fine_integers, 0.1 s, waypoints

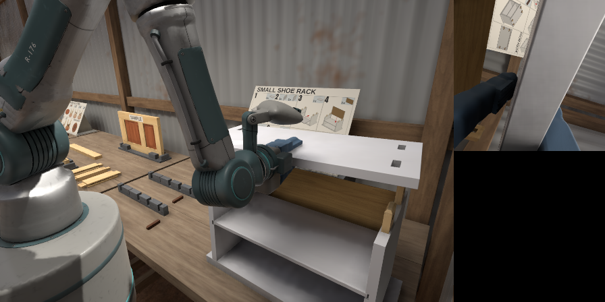R 294 -494 1171, 95 -32 -3, 3 1 100, 19. Base. Camera -284 -555 1361, 88 34 -33, 34 -94 -5
29410,-49367,117116,13576,9925,9439,1858,0,0,0

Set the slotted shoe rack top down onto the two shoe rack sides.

29100,-49879,116141,13494,9800,9532,0,66,84,0
